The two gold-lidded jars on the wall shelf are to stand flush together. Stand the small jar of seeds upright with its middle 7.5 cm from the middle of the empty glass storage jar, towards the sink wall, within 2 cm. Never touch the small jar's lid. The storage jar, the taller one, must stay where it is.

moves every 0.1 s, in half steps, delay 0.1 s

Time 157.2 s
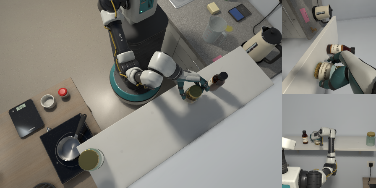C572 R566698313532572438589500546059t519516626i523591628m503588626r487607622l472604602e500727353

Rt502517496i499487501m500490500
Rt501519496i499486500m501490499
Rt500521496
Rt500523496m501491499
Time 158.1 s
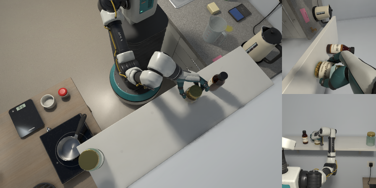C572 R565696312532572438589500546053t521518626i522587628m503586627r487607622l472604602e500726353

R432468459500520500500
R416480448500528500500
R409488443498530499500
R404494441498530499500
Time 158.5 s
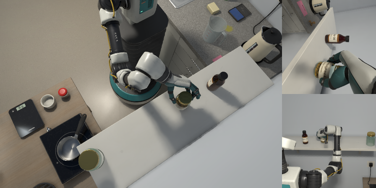C572 R551691303523572435594500533052t522519626i522586629m503586627r487607622l472604602e490721348

R405496439499530502500
R405496439499530502500
R406496441500530500500
R404496441500530500500
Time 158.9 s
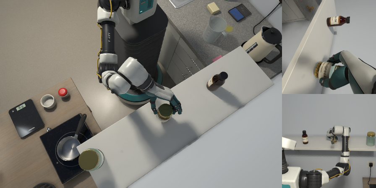C572 R531691291510572431599500514052t522519626i522586629m503586627r487607622l472604602e475719345

R405496439500530500500
R403496438499532502500
R403496438499532502500
R405496439497530500500
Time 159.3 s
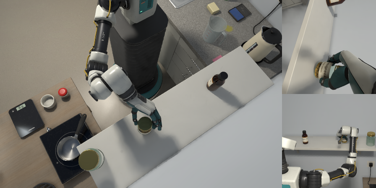C572 R509692277494572431600500491052t522519626i522586629m503586627r487607622l472604602e458715346

R406496441498530499500
R414500444500528500500
R425502453499524502500
R440506463499514502500
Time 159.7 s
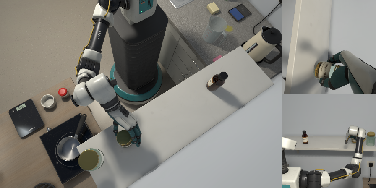C572 R494692267483572433597499474052t522519626i522586629m503586627r487607622l472604602e452712347

R455506473
R475502487
hold
hold
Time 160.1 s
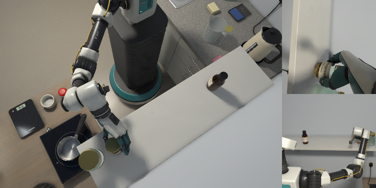C572 R485694261480572434595500470052t522519626i522586629m503586627r487607622l472604602e448711347

hold
hold
R500498503
R497500500
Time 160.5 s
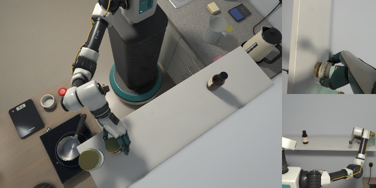C572 R486694261480572434595500470052t522519626i522586629m503586627r487607622l472604602e448711348

R494502498500502500500
R491500498
R491502498
R493502499
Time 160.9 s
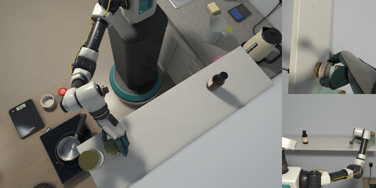C572 R484695260479572434595500469052t522519626i522586629m503586627r487607622l472604602e447711348

R496506499
R497506500
R497508500
R497508503
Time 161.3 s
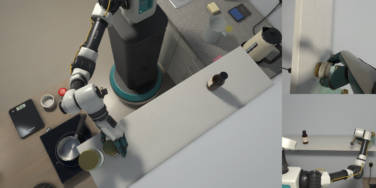C572 R483697259479572434595500469052t522519626i522586629m503586627r487607622l472604602e446712348

R499508504
R502494504
R500492503
hold
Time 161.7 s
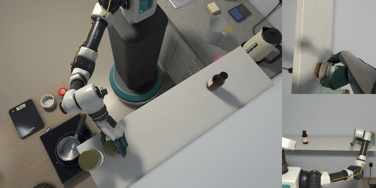C572 R483697260479572434595500469053t520519626i522586628m503587627r487607622l472604602e446712349

hold
hold
hold
Rt497496500i500505500m500508500
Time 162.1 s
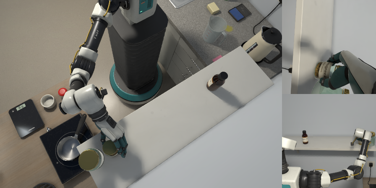C572 R483697259479572434595500469053t521519626i522586629m503587627r487607622l472604602e446712348

Rt495479499i499501500m500513500
Rt493471497i499505499m501514499
R500496503t496475497i499507499m500513499
Rt498492499i500506499m500504499
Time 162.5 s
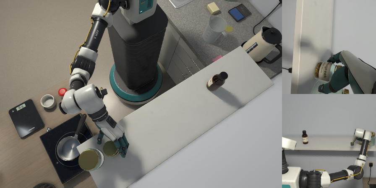C572 R483697259479572434595500469089t515493624i521592628m503602627r487607622l472604602e446712348

Rt500503500i500508498m500499499
Rt500507501
hold
Ri500502499
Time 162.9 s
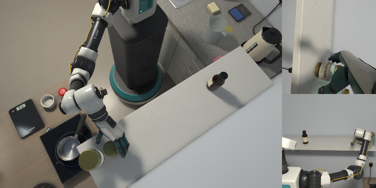C572 R483697259479572434595500469089t515496624i521599626m503601626r487607622l472604602e446712348

hold
hold
R504486517
R509474530
R516460547m501500499
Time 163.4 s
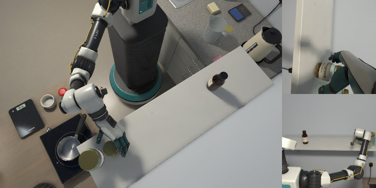C572 R483696261479572434595500470089t515497624i521601625m503601626r487607622l472604602e446712349

R518450557
R521438569
R519432578
R508432584
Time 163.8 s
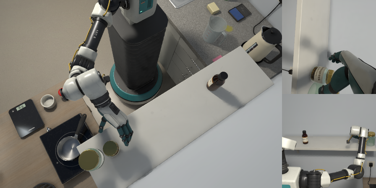C572 R486687271479572434595500469089t515497624i521601625m504601625r487607622l472604602e445710348

R491442583
R476452576
R470464564
R478478539
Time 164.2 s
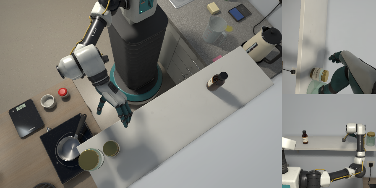C572 R484677286479572434595500469089t515497624i521601625m504601625r487607622l472604602e442706349

R490490518
hold
hold
hold
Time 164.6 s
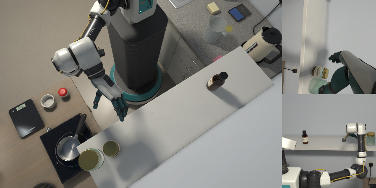C572 R482675289479572434595500469089t515497624i521601625m504601625r487607622l472604602e438704350

R503496503
hold
hold
hold
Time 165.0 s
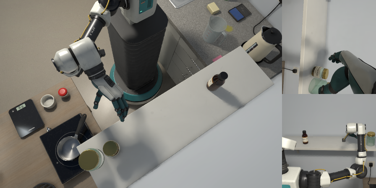C572 R482675289479572434595500469089t515497624i521601625m504601625r487607622l472604602e438704350

hold
hold
hold
hold
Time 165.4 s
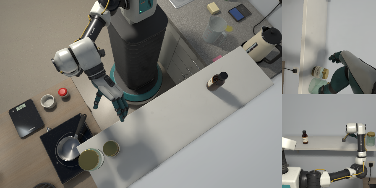C572 R482675289479572434595500469089t515497624i521601625m504601625r487607622l472604602e438704350

done
